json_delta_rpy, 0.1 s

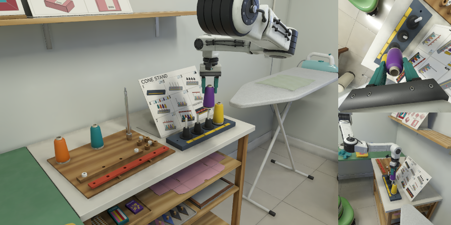R 520 -523 1018, 0 0 -100, 93 37 0, 45. Base. Camera 176 641 1396, 40 -84 -38, -91 -42 -2

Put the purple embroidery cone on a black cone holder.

{"arm": {"position": {"x": 0.0, "y": -0.3, "z": -7.7}, "grip": 0.44}}
